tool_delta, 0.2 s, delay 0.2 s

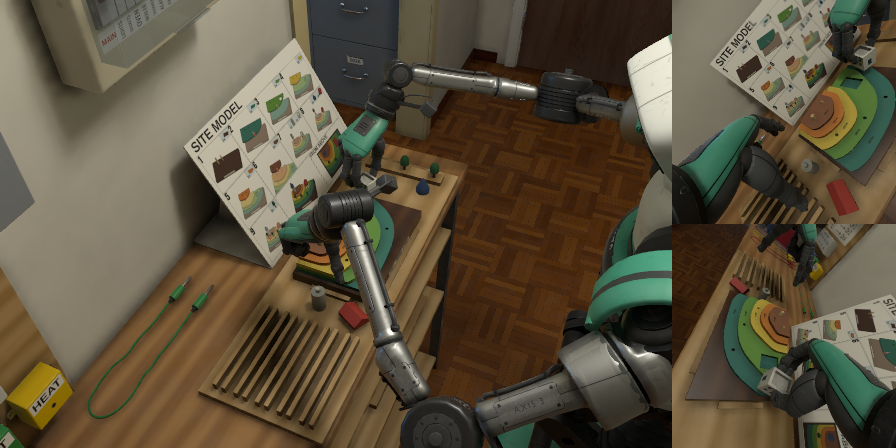R 24 875 1020, 0 100 -1, -74 0 -67, 27, tips 15 25 124, 24 67 125, 7 67 125, -10 42 59, -22 40 53. L -67 829 761, 1 100 -1, 66 -2 -75, 96, tips 15 13 123, 24 -106 124, 6 -106 125, -10 -40 66, -22 -39 60. Base. Camera 973, -3 70 71, 100 4 0

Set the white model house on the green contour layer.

R514534494500500467485t501504499i500498499m500497499r500500500l500500501 L500500500t500500501i500500500m500500500r500500500l500500500 B500500500
